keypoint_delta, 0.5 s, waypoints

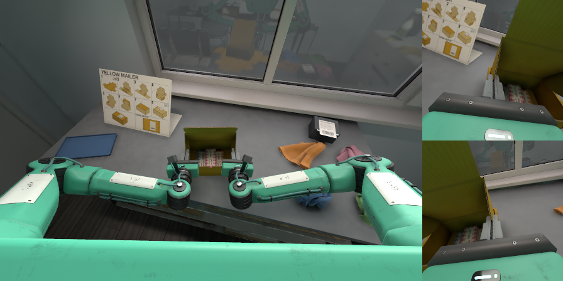R 98 548 395, 3 26 97, 100 3 -4, 2. L -104 548 390, -2 27 96, 100 -3 3, 2. Base. Head 1 50. Camera 678, 0 77 64, 100 0 0

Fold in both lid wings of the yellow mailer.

R502527494506475505497474506 L497526493498474505507474505 B500500500
